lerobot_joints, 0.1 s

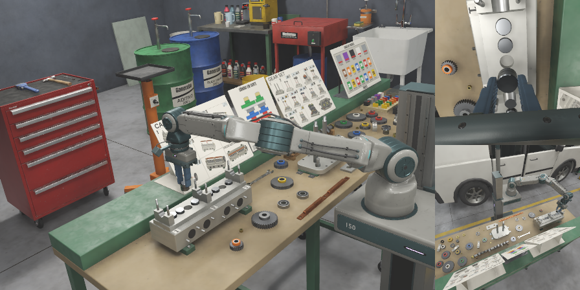R joints 29 68 -73 59 63 88 94, 420 -552 208, 0 0 -100, 2 -100 0, 28. Torso joints 568. Base. Camera 1236 511 906, -62 -67 -40, -70 71 -9
{"j1.pos": 29.4, "j2.pos": 68.2, "j3.pos": -72.9, "j4.pos": 59.0, "j5.pos": 62.7, "j6.pos": 87.8, "j7.pos": 94.2, "grip.pos": 26, "t1.pos": 568.3, "forward.pos": 0.0, "left.pos": 0.0, "turn_left.pos": 0.0}

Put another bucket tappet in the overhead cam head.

{"j1.pos": 28.3, "j2.pos": 71.5, "j3.pos": -72.8, "j4.pos": 62.2, "j5.pos": 65.6, "j6.pos": 84.5, "j7.pos": 92.3, "grip.pos": 0, "t1.pos": 567.8, "forward.pos": 0.1, "left.pos": 0.0, "turn_left.pos": 0.0}
